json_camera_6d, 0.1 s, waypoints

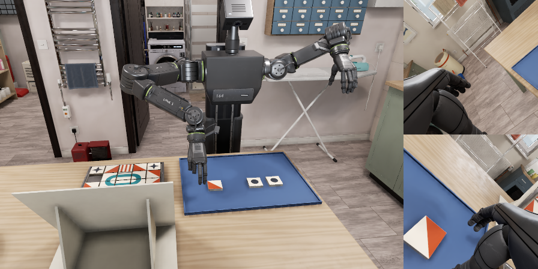R -2 141 972, -1 90 44, 10 44 -89, 67, tips 13 -1 105, 20 79 105, 5 79 106, -8 34 55, -18 33 50. L 504 -177 1030, 0 90 44, -13 -43 89, 81, tips 13 10 103, 18 -89 104, 3 -90 105, -11 -90 102, -24 -88 86. Base. Camera 1475, 0 -90 -44
{"right": {"position": [-0.002, 0.141, 0.972], "rotation": [0.995, -0.032, 0.092, 0.097, 0.441, -0.892], "gripper": 0.067, "thumb": [0.013, -0.001, 0.105], "index": [0.020, 0.079, 0.105], "middle": [0.005, 0.079, 0.106], "ring": [-0.008, 0.034, 0.055], "little": [-0.018, 0.033, 0.050]}, "left": {"position": [0.504, -0.177, 1.030], "rotation": [-0.992, 0.054, -0.115, -0.127, -0.434, 0.892], "gripper": 0.081, "thumb": [0.013, 0.010, 0.103], "index": [0.018, -0.089, 0.104], "middle": [0.003, -0.090, 0.105], "ring": [-0.011, -0.090, 0.102], "little": [-0.024, -0.088, 0.086]}, "base": [0.000, 0.000, 0.000]}

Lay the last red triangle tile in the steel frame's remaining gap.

{"right": {"position": [0.048, 0.161, 0.992], "rotation": [0.996, -0.034, 0.082, 0.089, 0.438, -0.895], "gripper": 0.067, "thumb": [0.013, -0.002, 0.105], "index": [0.020, 0.079, 0.105], "middle": [0.005, 0.079, 0.106], "ring": [-0.008, 0.034, 0.055], "little": [-0.018, 0.033, 0.050]}, "left": {"position": [0.504, -0.178, 1.030], "rotation": [-0.993, 0.049, -0.108, -0.119, -0.434, 0.893], "gripper": 0.081, "thumb": [0.013, 0.010, 0.103], "index": [0.018, -0.089, 0.104], "middle": [0.003, -0.090, 0.105], "ring": [-0.011, -0.090, 0.102], "little": [-0.024, -0.088, 0.086]}, "base": [0.000, 0.001, 0.000]}
